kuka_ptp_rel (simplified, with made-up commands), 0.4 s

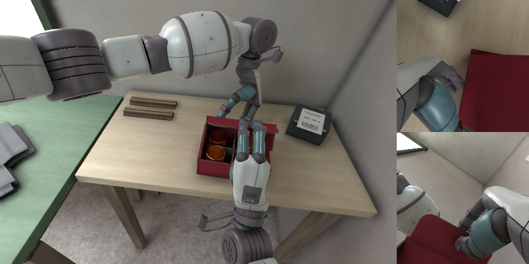R joints 18 36 -32 110 47 54 -28, 608 -155 201, 95 25 18, -17 -5 98, 0, tips 22 48 153, 30 69 155, 5 68 155. L joints 88 0 -65 50 66 -102 11, 738 -98 100, -67 34 -66, -50 45 74, 87, tips 21 -4 153, 30 -112 155, 6 -112 154. Torso joints 495. Base. Camera 251 -167 522, 67 24 -70, 37 -93 3

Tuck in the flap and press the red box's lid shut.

R: PTP_REL {A1 1.31, A2 -0.68, A3 -2.31, A4 -4.63, A5 -2.64, A6 5.63, A7 2.35}
L: PTP_REL {A1 0.10, A2 -0.09, A3 0.00, A4 -0.24, A5 0.01, A6 0.02, A7 -0.13}
L: GRIP(86.9)
